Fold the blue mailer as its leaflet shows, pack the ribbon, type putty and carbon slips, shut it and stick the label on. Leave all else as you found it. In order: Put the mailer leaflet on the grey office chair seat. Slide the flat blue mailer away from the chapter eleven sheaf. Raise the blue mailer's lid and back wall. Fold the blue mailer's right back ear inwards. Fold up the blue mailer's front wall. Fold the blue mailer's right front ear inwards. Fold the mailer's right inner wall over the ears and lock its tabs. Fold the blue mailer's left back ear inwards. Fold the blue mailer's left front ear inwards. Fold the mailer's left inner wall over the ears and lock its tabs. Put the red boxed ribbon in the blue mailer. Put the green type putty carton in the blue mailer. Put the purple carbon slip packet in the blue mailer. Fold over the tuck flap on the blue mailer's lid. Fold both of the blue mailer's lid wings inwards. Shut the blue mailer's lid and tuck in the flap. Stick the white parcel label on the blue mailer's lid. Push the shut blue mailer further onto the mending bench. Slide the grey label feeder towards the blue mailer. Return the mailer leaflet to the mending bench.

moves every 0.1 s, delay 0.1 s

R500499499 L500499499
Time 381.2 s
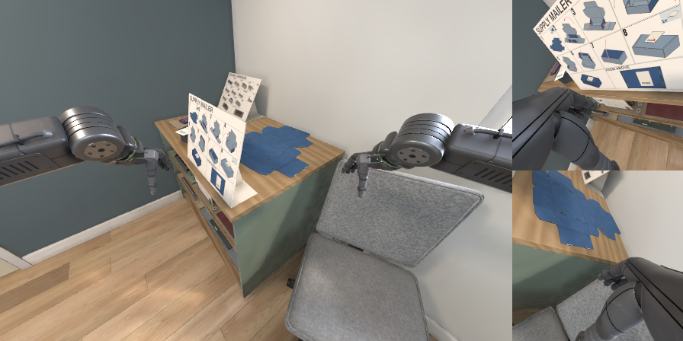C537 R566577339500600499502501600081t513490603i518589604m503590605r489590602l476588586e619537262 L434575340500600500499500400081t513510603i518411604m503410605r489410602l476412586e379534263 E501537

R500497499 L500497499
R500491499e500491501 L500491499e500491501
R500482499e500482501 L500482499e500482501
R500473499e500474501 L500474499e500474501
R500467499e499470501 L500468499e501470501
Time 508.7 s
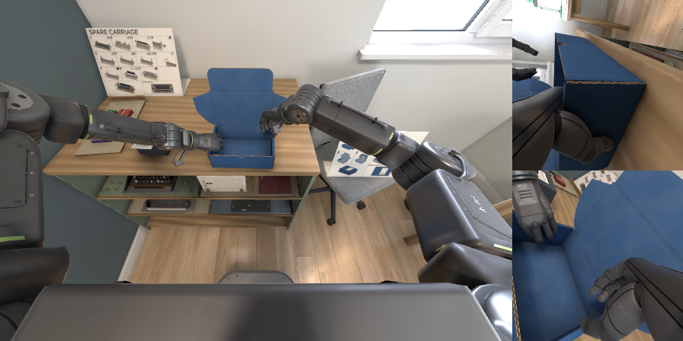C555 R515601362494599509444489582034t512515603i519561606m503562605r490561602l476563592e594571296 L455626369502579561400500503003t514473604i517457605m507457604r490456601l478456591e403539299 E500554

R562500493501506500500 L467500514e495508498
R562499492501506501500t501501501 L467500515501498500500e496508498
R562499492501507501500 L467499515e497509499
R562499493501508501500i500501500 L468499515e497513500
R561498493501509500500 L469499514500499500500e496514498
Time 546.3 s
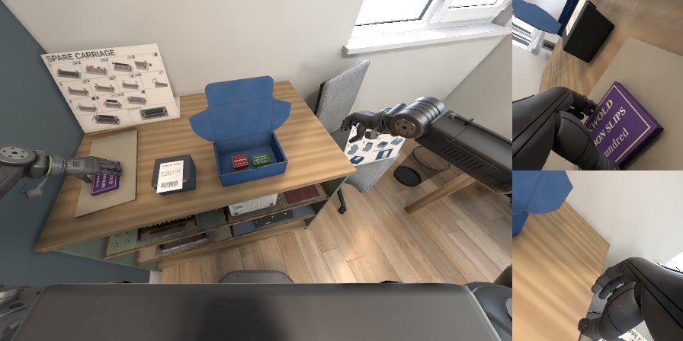C555 R576598357496599516474483595036t513515604i518563605m503563605r489563602l477565591e622561263 L362629334489596525407499463081t512511603i518411604m503411605r489410602l477415587e373568251 E500554

hold
Lt500498501m500502500r500503500l499503502
Lt500495501m500505500r500505500l499505503
Lt500496501
Lt500494501m500504500r500504500l500504502
Lt500498500m500499500r500504500l500501500
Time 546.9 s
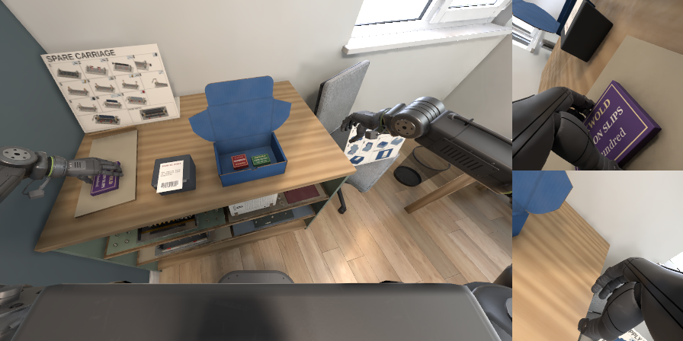C555 R576598357496599516474483595036t513515604i518563605m503563605r489563602l477565591e622561263 L362629334489596525407499462081t513507604i517411604m503415605r489415602l476420590e373569251 E500554

Lt500494501i500503501m500501500r500503500l500498499
Lt500489502i500506502m500502500r500501500
Lt500486502i500507502m500504500
Lr500502500
Li500507502m500505500
Lt499487501i500507502r500503501l500499500
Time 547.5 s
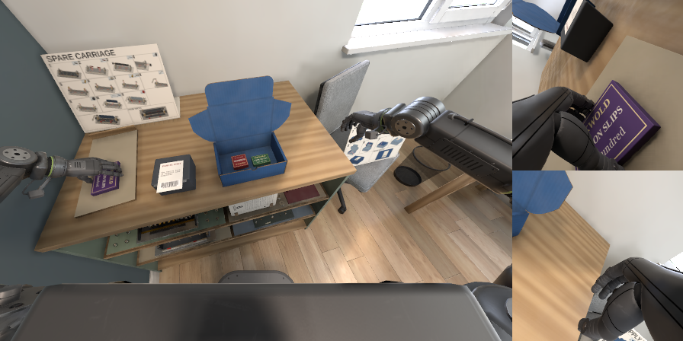C555 R576598357495599516474483595036t513515604i518563605m503563605r489563602l477565591e622561263 L362629334489596525407499463077t513503605i517412605m503415605r489415602l477419589e373569251 E500554

Lr501504501
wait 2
L500489499
L502476499
L512459495501501500500
L524449490501502500500
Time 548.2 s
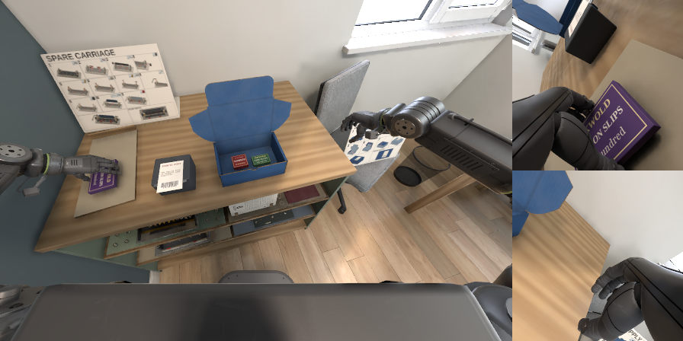C555 R576598357496599516474483595036t513515604i518563605m503563605r489563602l477565591e622561263 L363622333489596525407499463076t513503605i517413605m503415605r490415602l477418589e372564249 E500554

L540450486500503500500
L552457484500504500500
L561469484500504500500
L565477484500504499500
L568484487499504499500
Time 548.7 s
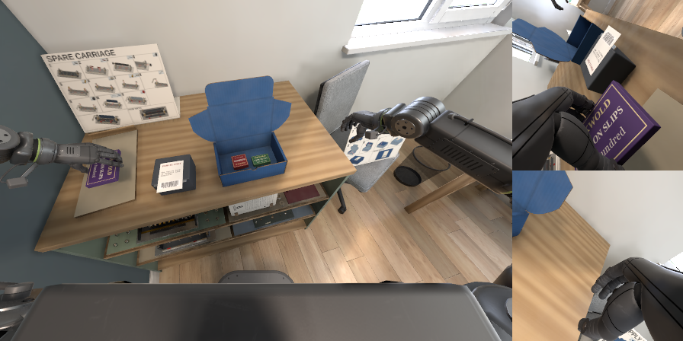C555 R576598357496599516474483595036t513515604i518563605m503563605r489563602l477565591e622561263 L384605328489596526406498467076t513503605i517413605m503415605r490416602l477418589e369543240 E500554

L569488490
L570492495500503499500
L571495498500504498500
L571497503500504498500e500559518
L569497508501504499500e507575529
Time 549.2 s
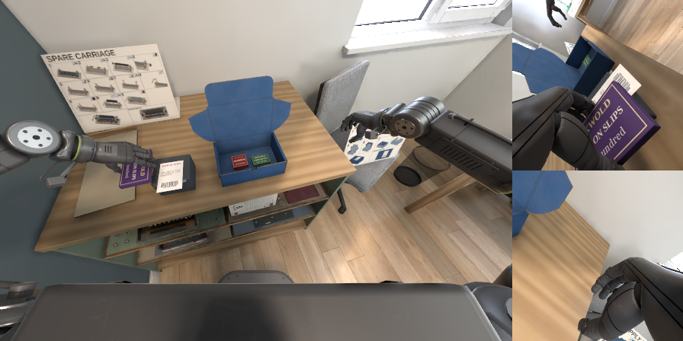C555 R576598357496599516474483595036t513515604i518563605m503563605r489563602l477565591e622561263 L414602326491596525404498472076t513503605i517413605m503415605r490416602l477418589e369549242 E500554

L568497514
L567497517501501499500i501505502m501505501r500503500
L567497519
L567496519e533540555
L566496519e533521556
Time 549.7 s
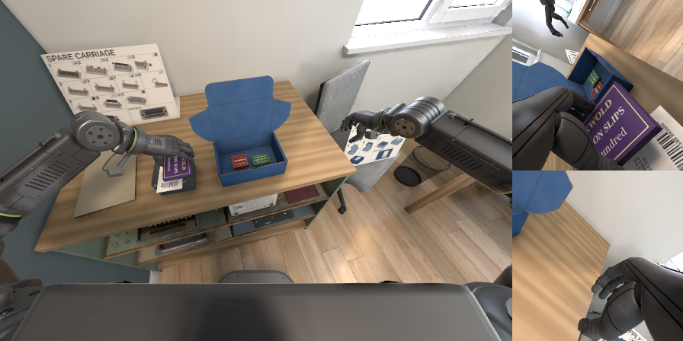C555 R576598357496599516474483595036t513515604i518563605m503563605r489563602l477565591e622561263 L443602333492596525403499474077t512504604i518413605m504416606r490416602l477418589e379577262 E500554

L565496520e533509555
L564497521e535501554
L564499522e539501551
L563502523e541497548
L562505523e546499544
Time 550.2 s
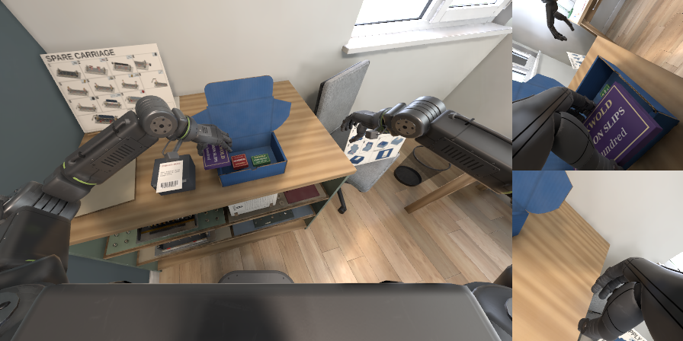C555 R576598357496599516474483595036t513515604i518563605m503563605r489563602l477565591e622561263 L471601343492596526403499474077t512504604i518413605m504416606r490416602l477418589e395579285 E500554

L559513524t500487502i499504501m499504500r500503501e548504537
L553523524
L539539519
L523551513
L509548506
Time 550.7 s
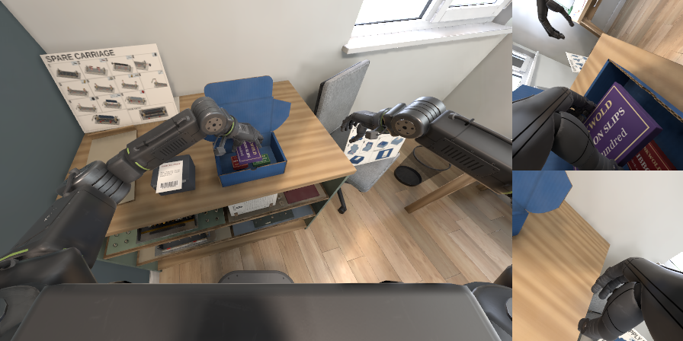C555 R576598357495599516474483595036t513515604i518563605m503563605r489563602l477565591e622561262 L492613352492596526403499474077t512505605i517413605m503416606r489416602l477418589e412583296 E500554

L502538501
L498528499
L498522499
L498515499
hold
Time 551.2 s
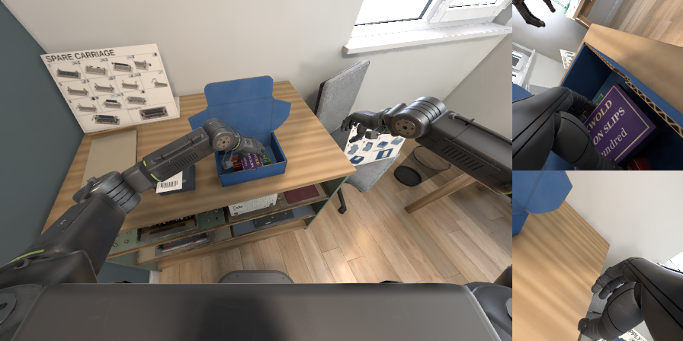C555 R576598357495599516474483595036t513515604i518563605m503563605r489563602l477565591e622561263 L493625353492596526403499474077t512505605i517413605m503416606r489416603l477418589e414589293 E500554

hold
hold
Lt501486502i500503501m501503500r500502500
hold
hold
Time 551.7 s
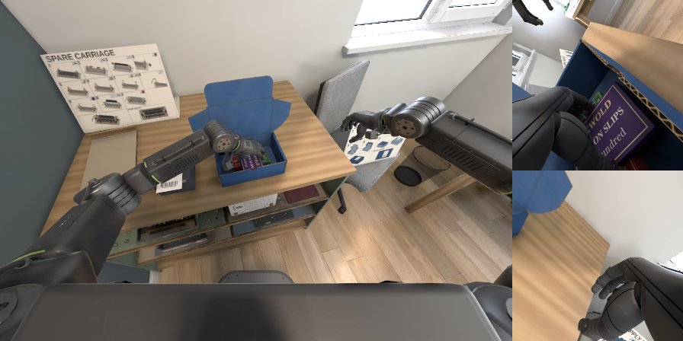C555 R576598357495599516474483595036t513515604i518563605m503563605r489563602l477565591e622561263 L493626353492596526403499474077t513504605i517413605m503416606r489416602l477418589e414589293 E500554

L497500499
hold
Lt501488501m500505500r500503501
hold
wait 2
Lt500493501i500503501m500503500r500502500
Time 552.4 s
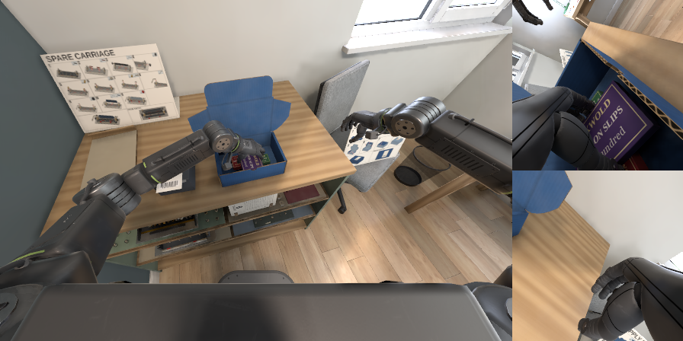C555 R576598357495599516474483595036t513515604i518563605m503563605r489563602l477565591e622561263 L492626353492596526403499474077t513503605i517412605m503415605r489416603l477418589e413589293 E500554

Lt500499500i500501500m500501500r500501500
Lt500501500i500499500m500499500r500499500l500499500
Lt500501500m500498500r500498500l500498499
Lt500501500m500497500r500497500l500498499
Lt500501500i500499500m500497500r500497500l500497499
Lt500502500r500497500
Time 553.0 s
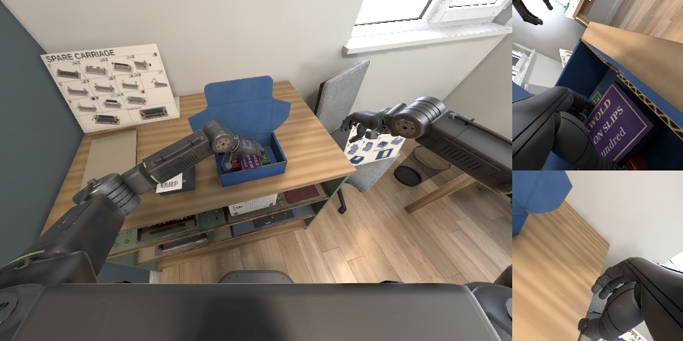C555 R576598357495599516474483595036t513515604i518563605m503563605r489563602l477565591e622561263 L492626353492596526403499474081t513507604i517411604m503412605r489413602l477417588e413589293 E500554

hold
Lm500499500
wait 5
L499491499
L499471499
L497457498500497499500t500495501i500507501m500504500r500504500l500501501
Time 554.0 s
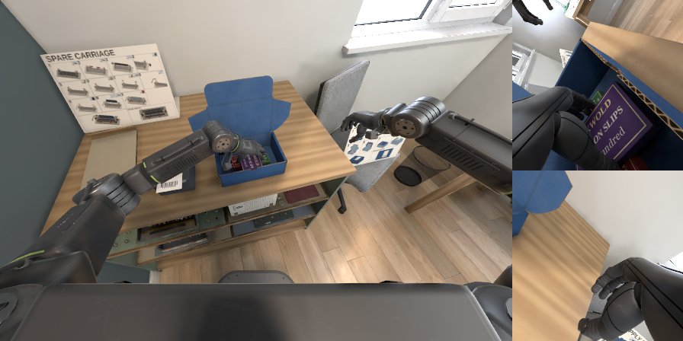C555 R576598357495599516474483595036t513515604i518563605m503563605r489563602l477565591e622561263 L492625353492596526403499474081t513508604i517411604m503411606r489411602l477415587e413588294 E500554

L490459496499491496500t500490501i500513501m500510500r500509500l500505503
L481470494498485493500t500487501i500514501m500511500r500511500l500508504
L470477491498481491500t500490500i500512500m500511500r500511500l500510503
L461478489497480491500t500492499i500511500m500512500r500511500l500510502
L456476488497479491500t500492499i500510500m500512500r500511500l500511501
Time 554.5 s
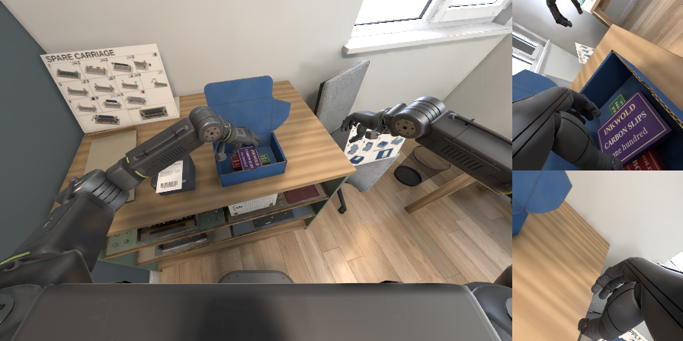C555 R576598357495599516474483595036t513515604i518563605m503563605r489563602l477565591e622561263 L485610351496597523410506457056t513494605i517428606m503424606r489424602l477426592e404585290 E500554

L456474488497479491500t500491500i500505500m500511500r500510500
L457472488497479491500t500496500i500503500m500505500r500505500
L459468489496479491500t500497500m500503500r500503500l500499499
L460465490496479492500t500495499i500505499m500502499l500500499
L462463491496479492500t499500500i500501500m500501500l500499500e476479483
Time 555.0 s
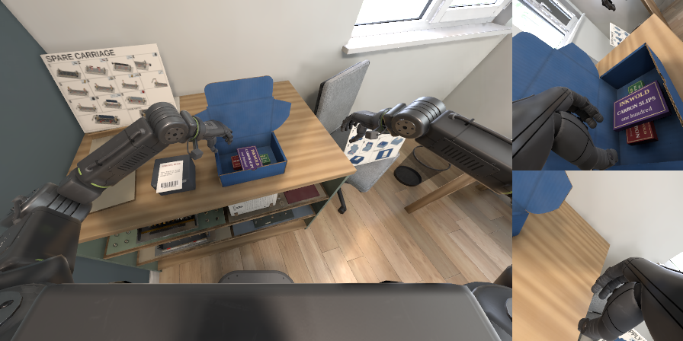C555 R576598357495599516474483595036t513515604i518563605m503563605r489563602l477565591e622561263 L467598346503598518429515431037t513486605i517436606m504436606r489435603l477434592e390580280 E500554

L465460492496479492500t500499500l500501500e479478486
L471464494497482493500t500501500e482476489
L482476496498489495500l500501500
L492489498499495498500
hold
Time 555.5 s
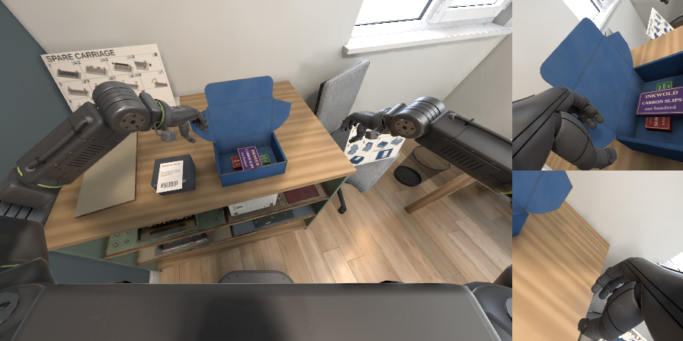C555 R576598357495599516474483595036t513515604i518563605m503563605r489563602l477565591e622561263 L455584344509598515451518415035t513485604i517437606m504437606r489436603l477435592e384572275 E500554

hold
hold
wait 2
L500499499
L501499499
hold
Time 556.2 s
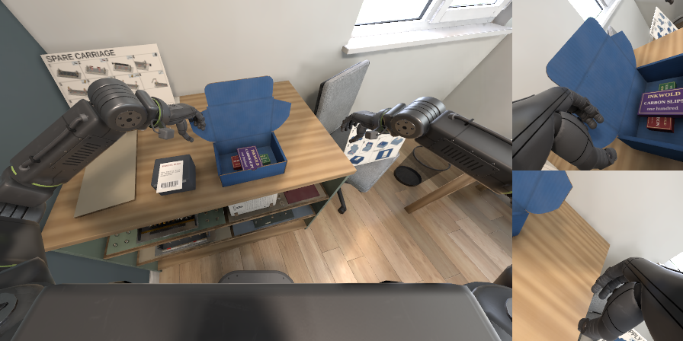C555 R576598357495599516474483595036t513515604i518563605m503563605r489563602l477565591e622561263 L455584344509598515451517414035t513485604i517437606m504437606r489436603l477435592e384572275 E500554

hold
hold
hold
B500494508
B499481523
B499467541
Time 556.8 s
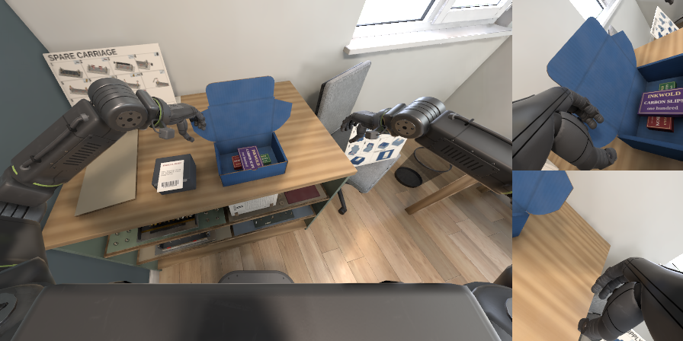C555 R576598357496599516474483595036t513515604i518563605m503563605r489563602l477565591e624561263 L456584344509598515451517415035t513485604i517437606m504437606r489436603l477435592e386572275 E500554

B499458554
B499453559
B499455557
B499463547
B500475532
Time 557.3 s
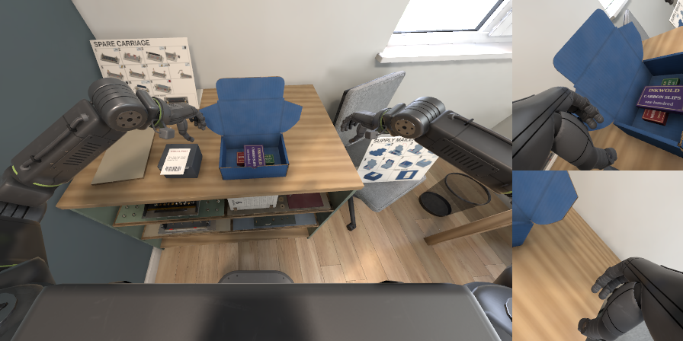C555 R575599357495599516474483595036t513515604i518563605m503563605r489563602l477565591e621561263 L455584344508599515451517415035t513485604i517437606m504437606r489436603l477435592e382572275 E500554

B500489514
hold
hold
hold
hold
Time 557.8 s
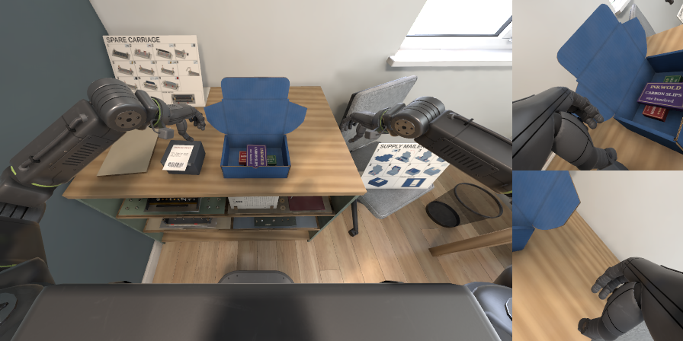C555 R576598357496599517474483595036t513515604i518563605m503563605r489563602l477565591e623561263 L455584344509598515451517414035t513485604i517437606m504437606r489436603l477435592e384572275 E500554

hold
hold
hold
hold
R489489503498501507500 L499499498503506503500t500498500i500502500m500501500r500502500l500502500
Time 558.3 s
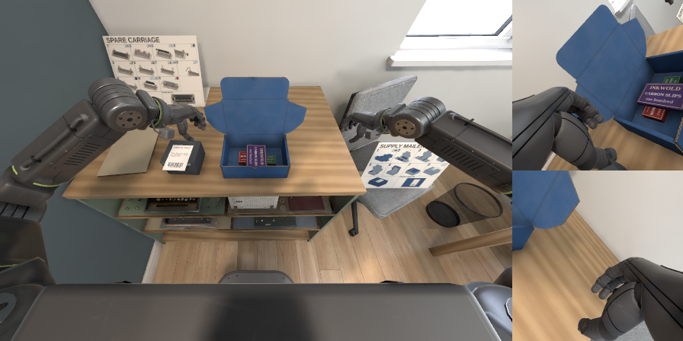C555 R576598357495599516474483595036t513515604i518563605m503563605r489563602l477565591e622561263 L455584344509598515451517415035t513485604i517437606m504437606r489436603l477435592e384572275 E500554

R480479507496503514500 L499499498506512506500t501490499i500506499m500503499
R471470511494504520500 L499500499508516507500t500497500i500502500m500501500
R467466513494504521500 L499502500509518508500t500501500i500499500
R464464514494504522500 L500504501509518508500
R462462515494504522500 L502505502509518508500
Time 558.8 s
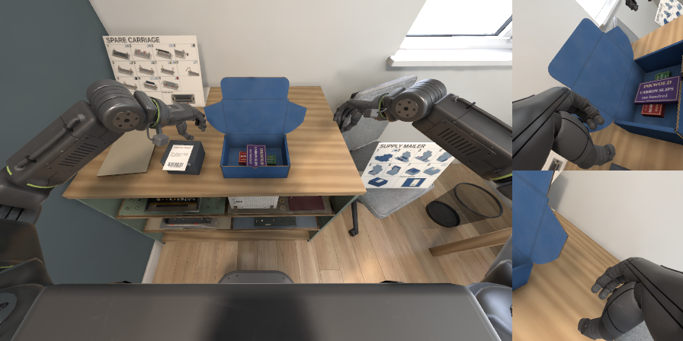C555 R564587362471595510483485597036t513515604i518563605m503563605r489563602l477565591e618562271 L455584344503597525432520430031t513482604i517439605m504438605r489438603l477437592e382571273 E500554

R460461516493504522500 L504507503509518508500
R458460517493503521500 L506508504509518508500
R457460518494503521500 L507510506510518508500
R457460518494504521500 L509512507510518508500
R457462517494504522500e475496530 L510515508509517509500
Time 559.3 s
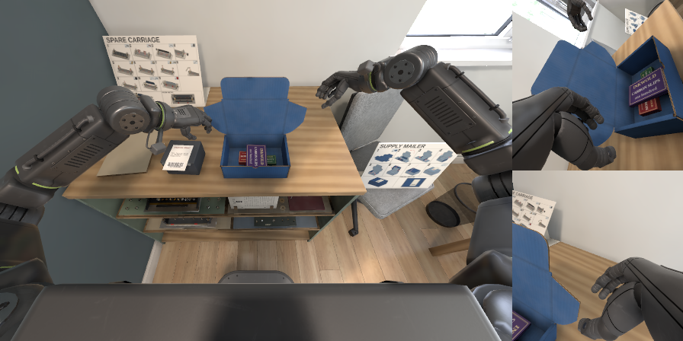C555 R545570369442582503493492599036t513515604i518563605m503563605r489563602l477565591e609562284 L458588347499593538413518454032t513483604i517438605m504438605r489438603l477437592e383573274 E500554

R459464516494504522500 L512516509509517509500
R464473513494504522500 L514518511510517509500
R472483510494504521500 L516521513510518509500
R483491505496503515500 L517525514510517509500
L518528515510517509500
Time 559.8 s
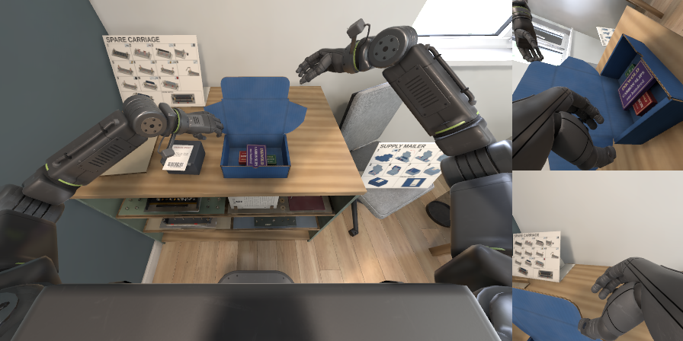C555 R530558375420561500500500600036t513515604i518563605m503563605r489563602l477565591e601563292 L464597353499586551403510480032t513483604i517438605m504438605r489438603l477437592e388577279 E500554

L517532513511516509500
L515534511511515509500
L510525507508510507500
L505513503
hold
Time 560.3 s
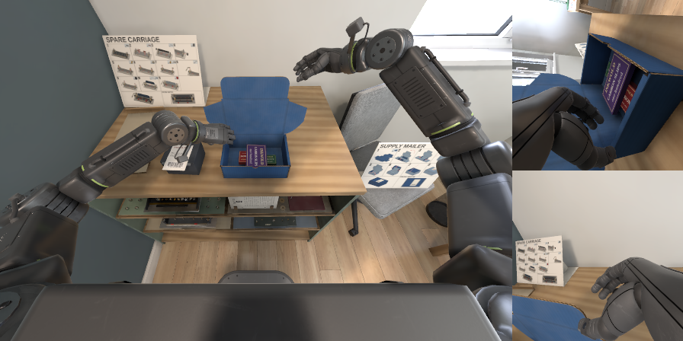C555 R529558375419559500500500600036t513515604i518563605m503563605r489563602l477565591e601563292 L469608358500579561400500499032t513483604i517438605m504438605r489438603l477437592e393581282 E500554

hold
hold
hold
Re494508503
Re486520506
Re481527507
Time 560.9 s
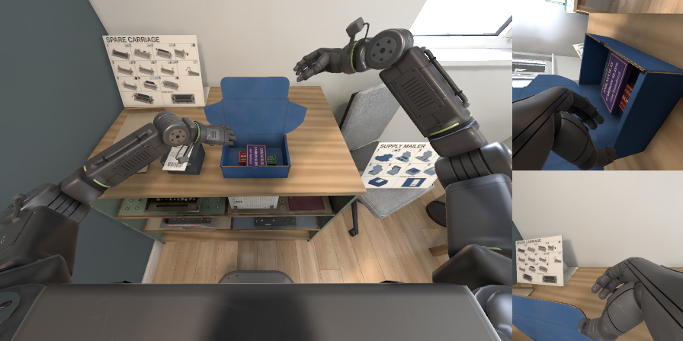C555 R529558375419559500500500600036t513515604i518563605m503563605r489563602l477565591e599566293 L469609358500579561400500499032t513483604i517438605m504438605r489438603l477437592e393582282 E500554

Re476531508
Re474529508
Re477523507
hold
hold
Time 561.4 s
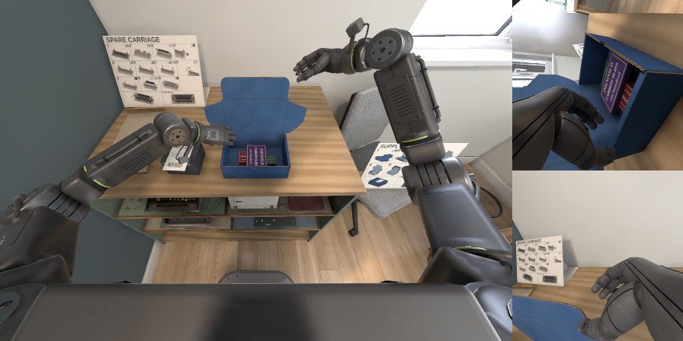C555 R529558375419559500500500600036t513515604i518563605m503563605r489563602l477565591e591576295 L469609358500579561400500499032t513483604i517438605m504438605r489438603l477437592e394582282 E500554

R500499499
hold
hold
R490506499 L500514499
R480513498 L500529499
R472519498 L499540499
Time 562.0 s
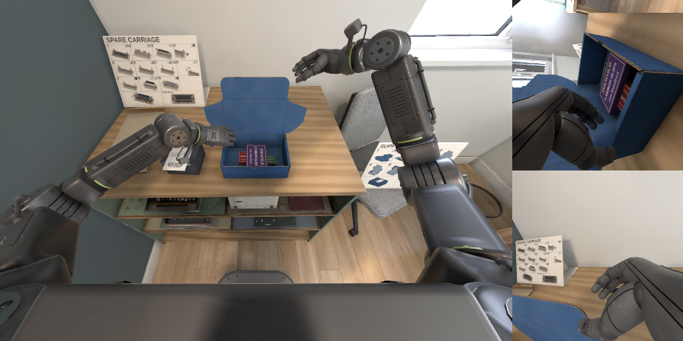C555 R526560375419559500500500600036t513515604i518563605m503563605r489563602l477565591e589578296 L469613358500579561400500499032t513483604i517438605m504438605r489438603l477437592e394583281 E500554

R472519498t500503500i500497500m500498500r500497500l500496500 L499541499
R480513498t500505500i500495500m500496500r500495500l500494500 L499537498
Rt500505500i500495500m500496500l500494500 L500531498
Rt500505500i500495500m500496500r500495500l500495500 L500520498
Rt500504500i500495500m500496500r500495500l500495500
